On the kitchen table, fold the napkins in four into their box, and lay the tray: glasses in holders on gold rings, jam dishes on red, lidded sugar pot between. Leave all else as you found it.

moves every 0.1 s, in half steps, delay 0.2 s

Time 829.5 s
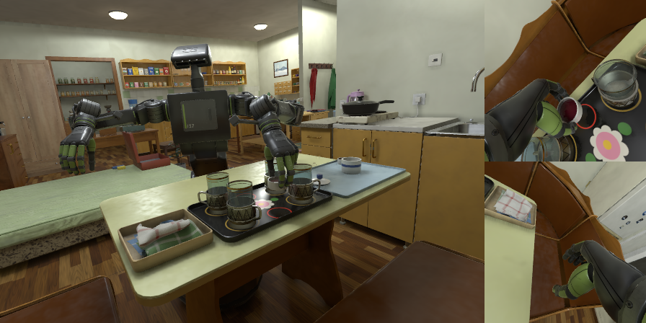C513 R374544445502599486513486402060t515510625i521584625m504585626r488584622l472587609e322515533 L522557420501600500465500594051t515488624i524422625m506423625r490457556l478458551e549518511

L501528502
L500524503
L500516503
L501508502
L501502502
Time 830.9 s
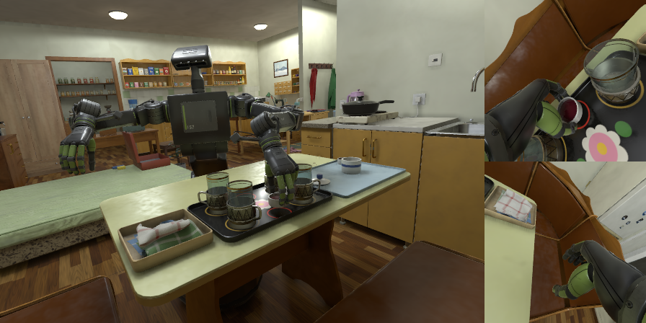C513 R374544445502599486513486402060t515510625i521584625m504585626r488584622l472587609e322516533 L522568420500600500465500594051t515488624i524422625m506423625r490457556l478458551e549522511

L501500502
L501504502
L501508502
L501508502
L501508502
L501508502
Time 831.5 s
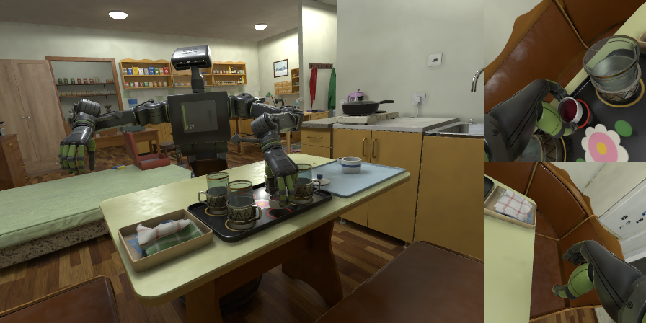C513 R374544445502599486513486402060t515510625i521584625m504585626r488584622l472587609e322516533 L522570420500600500465500594051t515488624i524422625m506423625r490457556l478458551e549523511

L501508502
L501508502
L500508503
L500508503
L501506502t502482497i499509499m501510497
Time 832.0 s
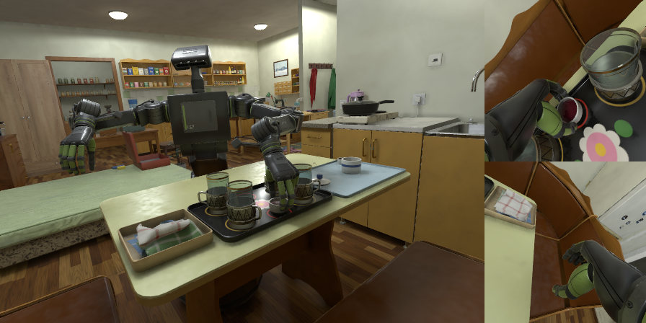C513 R374544445502599486513486402060t515510625i521584625m504585626r488584622l472587609e322516533 L522572420500600500465500594051t515488624i524422625m506423625r490457556l478458551e549524512

L501506502
L501504502
L501502502
L501502502
L500502503
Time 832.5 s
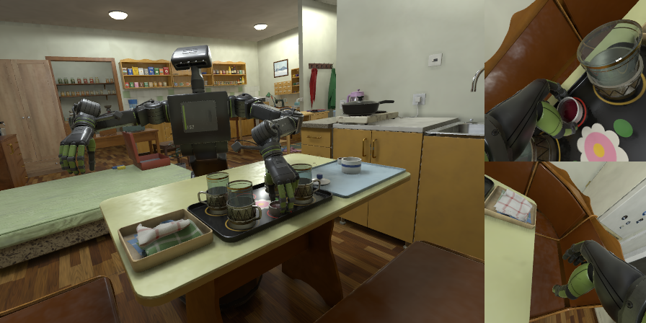C513 R374544445502599486513486402060t515510625i521584625m504585626r488584622l472587609e322516533 L522574420500600500465500594051t516488624i524422625m507423625r490457556l478458551e549525512

L500502503
L500502503
L501498502
hold
hold
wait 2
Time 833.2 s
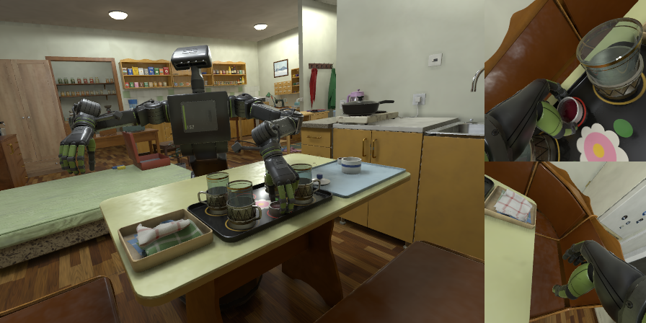C513 R374544445502599486513486402060t515510625i521584625m504585626r488584622l472587609e322516533 L522575420500600500465500594052t516489624i524422626m507422625r490457556l478458551e548525512

hold
Lt500487499i499506500m500507499
Lt500496500i500502500m500502500
Lt500501500i500499500m500499500
Lt500503500i500497500m500497500
Lt500505500i500493500m500494500
Lm500493500r500500503l500500503
Lt499501500m500493500r500500504l501502505
L501498502t499498500m499493500r501504505l501503506
Lm499493501r500502505l500501503
Lm499492501r500500503l500500502
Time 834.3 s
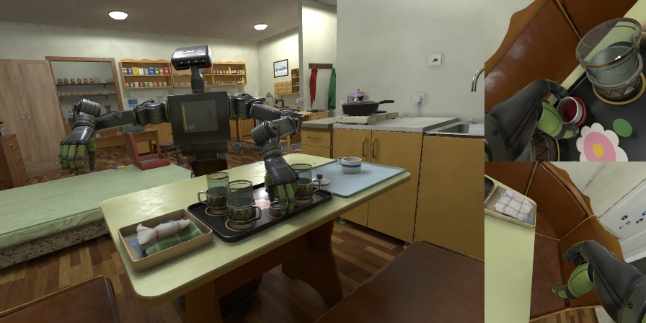C513 R374544445502599486513486402060t515510625i521584625m504585626r488584622l472587609e322516533 L522575420500600500465500594062t516494624i524415626m507419625r490457559l478459554e548525512

L503494500m500492501r500499503l500500502
L504492502m500491501r500500502l501501503
L504486502m500491501
L503478500r500501501
L501472502m500493500
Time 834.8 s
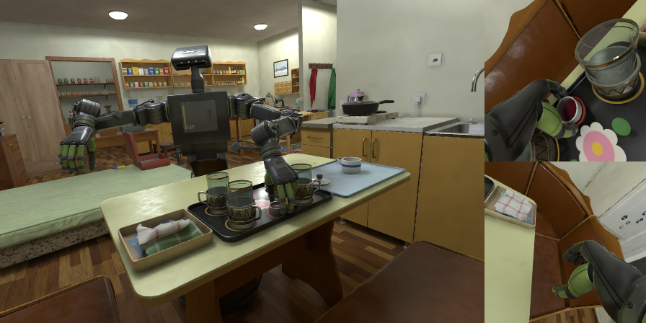C513 R374544445502599486513486402060t515510625i521584625m504585626r488584622l472587609e322516533 L521575420500600500465500594061t515492624i524415625m506417625r490459565l478461559e549525512

L500466503m500501500r500500501
L500454503m500505500
L500444503m500506500
L501436502
L501430502
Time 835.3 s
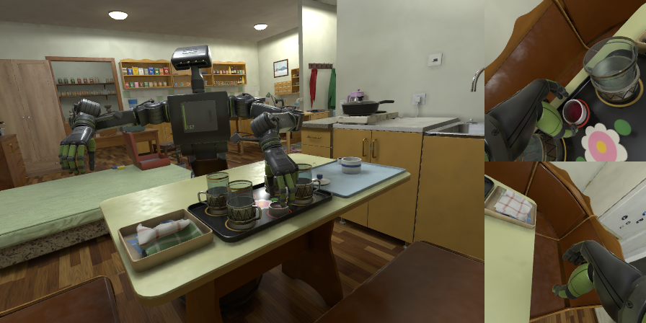C513 R374544445502599486513486402060t515510625i521584625m504585626r488584622l472587609e322516533 L522567420500600500465500594064t515492624i524415625m506411626r490460566l479461560e549522512

L501430502
L500436503
L500450503e496472493
L501464502
L501478502
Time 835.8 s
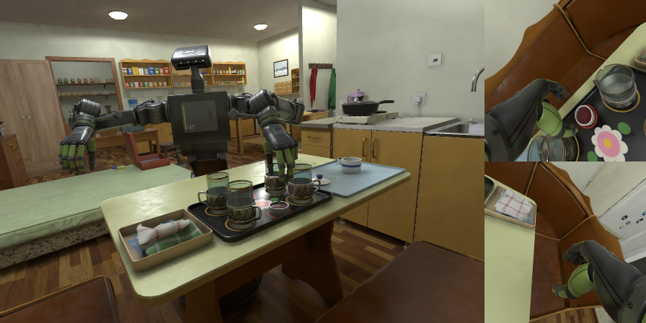C513 R374544445502599486513486402060t515510625i521584625m504585626r488584622l472587609e322516533 L522550420500600500464500593062t515492624i524415625m506415626r490460566l479461560e549515510

L501488502
hold
hold
hold
L505498509
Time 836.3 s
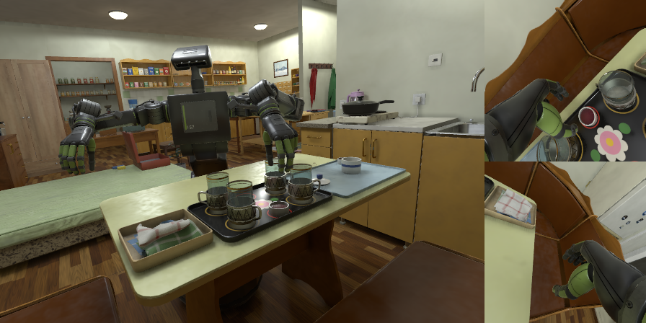C513 R374544445502599486513486402060t515510625i521584625m504585626r488584622l472587609e322516533 L522545420500600500465500593062t515492624i524415625m506415626r490460566l479461560e549512510

L512496516
L525494529
L536494541
L546496553
L551496561501498502500
L555496569501494502500
